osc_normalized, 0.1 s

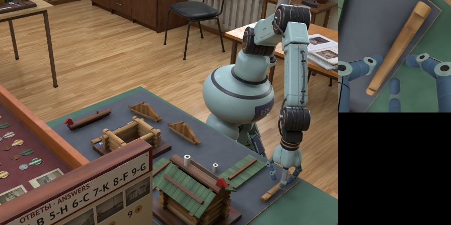R 403 -401 49, 0 1 -100, 100 1 0, 40, tips 0 -28 146, 24 14 146, -24 14 146. Base. Camera 888 -1419 965, -61 60 -53, 69 72 2

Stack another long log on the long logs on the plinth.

[-0.001, -0.002, -0.029, -0.007, 0.002, 0.007, 0.44, 0.000, 0.000, 0.000, 0.000, 0.000, 0.000, 0.000, 0.000, 0.000, 0.000, 0.000, 0.000]
